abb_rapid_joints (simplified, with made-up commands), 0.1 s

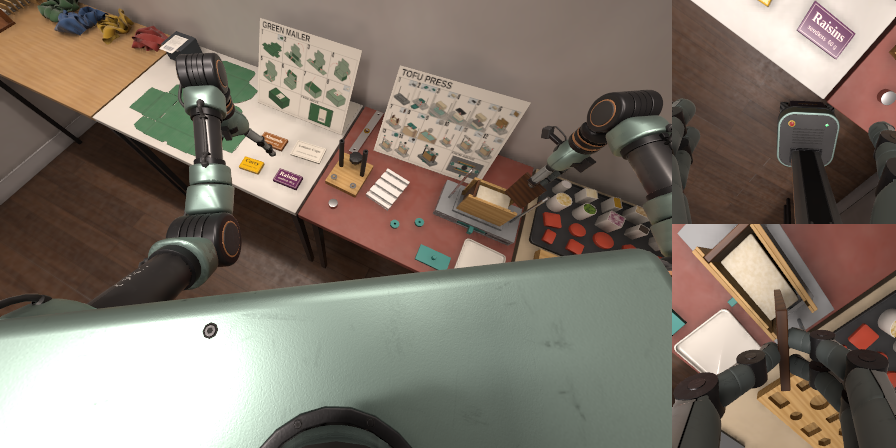R joints 3 62 85 59 -91 64, 423 -586 251, 0 -6 -100, 38 -92 5, 1, tips 0 -10 145, 12 9 146, -12 8 147. L joints 37 -6 76 -5 -113 92, 589 192 266, 0 0 -100, 0 -100 0, 126, tips 0 75 145, 12 -74 147, -12 -74 147. Torso joints 945. Base. Camera 112 -9 832, 39 -4 -92, -11 -99 0
T_ROB_R: MoveAbsJ [3.0,62.2,85.3,58.7,-90.7,63.5], v10, fine, tool0;
T_ROB_R: g_MoveTo 1.2;
T_ROB_R: Set_thumb [0.0,-9.8,144.5];
T_ROB_R: Set_index [11.5,8.6,146.4];
T_ROB_R: Set_middle [-11.5,8.5,146.6];
T_ROB_L: MoveAbsJ [36.6,-5.8,76.2,-5.0,-112.8,91.6], v10, fine, tool0;
T_ROB_L: g_MoveTo 126.1;
T_ROB_L: Set_thumb [0.0,75.1,145.4];
T_ROB_L: Set_index [11.5,-74.1,146.5];
T_ROB_L: Set_middle [-11.5,-74.1,146.5];
Set_torso [945.0];
Set_base [0.0,0.0,0.0];

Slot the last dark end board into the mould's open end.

T_ROB_R: MoveAbsJ [1.2,63.7,82.7,60.8,-87.1,68.8], v150, fine, tool0;
T_ROB_R: g_MoveTo 0.0;
T_ROB_R: Set_thumb [0.0,20.9,124.7];
T_ROB_R: Set_index [11.5,-16.6,132.6];
T_ROB_R: Set_middle [-11.5,-16.9,132.2];
T_ROB_L: MoveAbsJ [36.7,-5.7,76.0,-4.9,-112.7,91.6], v10, fine, tool0;
Set_base [0.0,-0.1,0.0];
